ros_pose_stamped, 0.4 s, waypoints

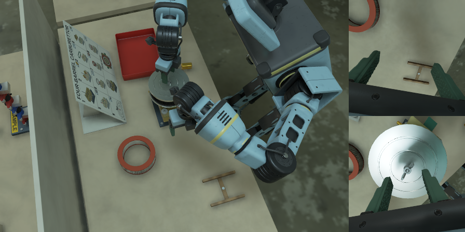R 490 -3 256, 1 1 -100, -67 -74 -1, 52. L 493 237 255, 0 0 -100, -100 0 0, 90. Base. Camera 664 686 1236, -13 -46 -88, -96 28 -1
right_pose: {position: {x: 0.4903, y: -0.0027, z: 0.2559}, orientation: {x: -0.933, y: 0.360, z: -0.005, w: 0.005}}
right_gripper: {position: 0.0517}
left_pose: {position: {x: 0.4934, y: 0.2372, z: 0.2554}, orientation: {x: 0.706, y: -0.708, z: 0.000, w: 0.000}}
left_gripper: {position: 0.0900}
base: {forward: 0.0000, left: 0.0000, turn_left: 0.000}

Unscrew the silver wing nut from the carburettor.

right_pose: {position: {x: 0.4904, y: -0.0026, z: 0.2509}, orientation: {x: -0.764, y: 0.645, z: -0.003, w: 0.006}}
left_pose: {position: {x: 0.4931, y: 0.2372, z: 0.2549}, orientation: {x: 0.707, y: -0.707, z: 0.001, w: -0.002}}
base: {forward: 0.0003, left: -0.0005, turn_left: 0.000}
